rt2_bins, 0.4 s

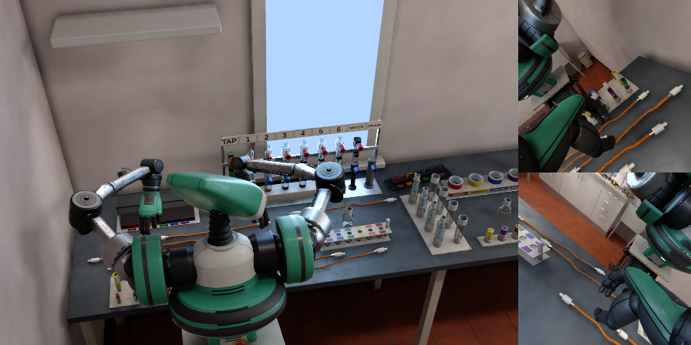R 415 -173 128, -1 -10 -99, -99 -13 2, 28, tips 15 25 124, 24 68 126, 6 69 125, -10 41 66, -21 39 59. L 468 225 121, 0 8 -100, 99 -16 -1, 29, tips 15 -25 124, 24 -69 125, 6 -69 125, -10 -40 67, -21 -39 60. Base. Camera -1059 91 1520, 77 -14 -62, -19 -98 -2

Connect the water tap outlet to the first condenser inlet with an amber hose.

0 158 189 118 128 126 100 179 128 128 128 128 128 128 128 128 128 128 128 128 128 128 128 147 176 105 117 130 140 177 128 128 128 128 128 128 128 128 128 128 128 128 128 128 128 128 128 128
